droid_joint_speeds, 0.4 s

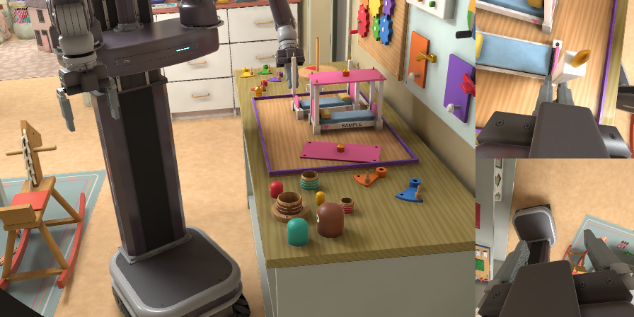R joints 15 13 24 126 0 17 -15, 322 -256 254, 0 0 -100, 0 -100 0, 94. L joints 103 42 61 54 33 54 -158, 86 510 97, 52 -28 -80, -46 -89 1, 11. Torso joints 780. Base. Camera 1413 -531 667, -77 46 -45, 54 84 -7

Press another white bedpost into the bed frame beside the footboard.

[0.00, -0.01, 0.00, 0.00, 0.00, 0.01, 0.01, 0.00, 0.00, 0.08, -0.06, 0.01, 0.02, -0.02, -0.05, 1.00, -0.002, 0.000, 0.000, 0.000]
